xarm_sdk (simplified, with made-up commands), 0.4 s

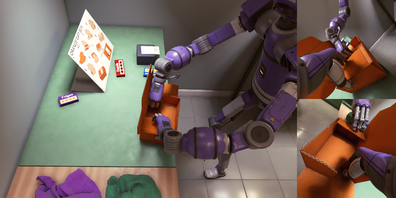R 534 -18 820, -3 -5 -100, 47 88 -6, 0, tips 15 40 123, 19 53 125, 4 49 122, -11 46 119. L 564 179 889, 27 -30 -92, 19 95 -25, 67, tips 15 -7 124, 21 -91 125, 4 -87 125, -12 -88 122. Base. Camera 729 719 1773, -12 -63 -77, -99 12 6
right.set_servo_cartesian([534.5, -17.7, 819.6, -176.7, -0.2, 152.1])
right.set_gripper_position(0)
right.move_thumb(15.4, 39.5, 123.5)
right.move_index(19.3, 52.7, 125.2)
right.move_middle(3.9, 48.6, 122.0)
right.move_ring(-11.3, 46.2, 119.1)
left.set_servo_cartesian([564.3, 178.6, 889.1, -164.6, 18.3, 173.6])
left.set_gripper_position(591)
left.move_thumb(15.2, -7.2, 124.3)
left.move_index(21.4, -90.6, 125.3)
left.move_middle(4.1, -87.4, 125.4)
left.move_ring(-12.0, -88.1, 121.9)
base.move(0.0, 0.0, 0.0)

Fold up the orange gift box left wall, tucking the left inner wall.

right.set_servo_cartesian([528.9, -19.2, 804.1, -175.9, -1.9, 152.0])
right.set_gripper_position(4)
right.move_thumb(20.0, 73.7, 104.1)
right.move_index(19.5, 31.5, 114.7)
right.move_middle(4.9, 40.1, 119.2)
right.move_ring(-11.8, 46.9, 119.5)
left.set_servo_cartesian([571.6, 176.8, 883.5, -161.9, 20.1, 171.0])
left.set_gripper_position(576)
left.move_thumb(15.3, -6.2, 124.3)
left.move_index(21.4, -86.6, 125.2)
left.move_ring(-12.1, -87.8, 121.9)
base.move(0.0, 0.1, 0.0)
